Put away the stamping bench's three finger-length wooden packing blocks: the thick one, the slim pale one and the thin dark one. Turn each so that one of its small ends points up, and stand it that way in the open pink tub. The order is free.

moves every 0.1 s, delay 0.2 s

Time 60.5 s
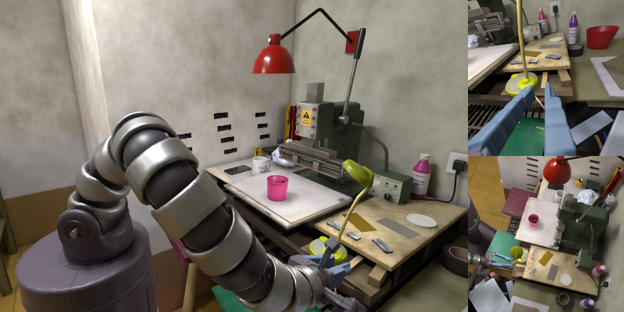C517 R576629399566538564570500428027e490552336

R499498502
hold
R499498501e503500501
Re503500501
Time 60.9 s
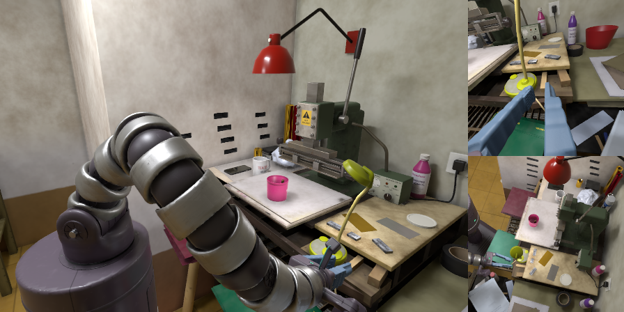C517 R577629399567538564569500428027e491551336

hold
R499499501500501500500
hold
hold
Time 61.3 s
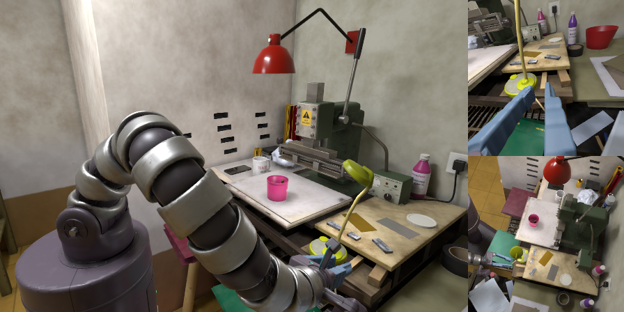C517 R577629399567538564569500428027e491551336

hold
hold
R498498502
hold
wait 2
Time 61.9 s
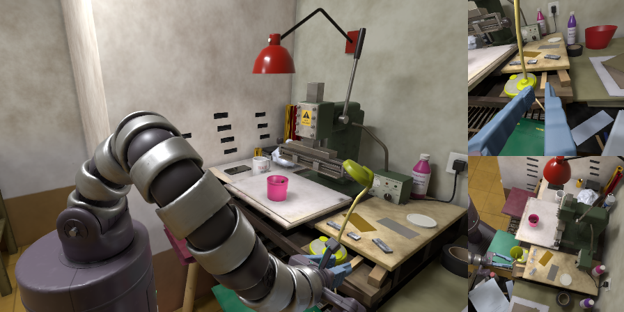C517 R577629399567538564569500427027e491552336

R501500502500499500500
R504502505
R507506509500498500500
R509509511500498500500
